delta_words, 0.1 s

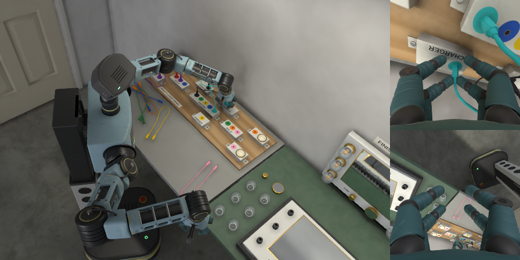R 86 1197 515, 3 99 13, -97 0 24, 31, tips 19 -24 131, 19 24 131, -19 24 131, -19 -24 131. L 271 1435 1316, 16 95 27, -88 1 48, 26, tips 19 21 131, 19 -21 131, -19 -8 126, -19 9 126. Base. Camera 1500, 6 79 61, 100 -7 0

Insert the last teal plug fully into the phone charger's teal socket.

R right 3 away 2 tipaway 0 open 1t500500500i500501500m500500500r500500500 L left 1 up 3 near 1 tipnear 1 tipleft 1 open 1t500500500i500500500m500516493r500484493 B500500500
